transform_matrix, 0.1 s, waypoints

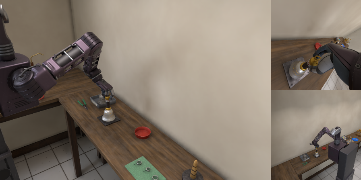R 496 -69 158, 0 0 -100, 39 -92 0, 30, tips 12 18 104, 20 61 105, 4 60 105, -8 34 48, -18 34 43. Base. Camera -146 -967 768, 62 64 -46, 72 -69 1
matrix: 0.919 0.394 -0.003 0.496 0.394 -0.919 -0.002 -0.069 -0.004 0.001 -1.000 0.158; gripper: 0.030; thumb: 0.012 0.018 0.104; index: 0.020 0.061 0.105; middle: 0.004 0.060 0.105; ring: -0.008 0.034 0.048; little: -0.018 0.034 0.043
base: 0.000 0.000 0.000

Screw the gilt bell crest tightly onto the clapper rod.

matrix: 0.783 0.622 -0.001 0.496 0.622 -0.783 -0.001 -0.069 -0.002 0.000 -1.000 0.158; gripper: 0.031; thumb: 0.013 0.017 0.104
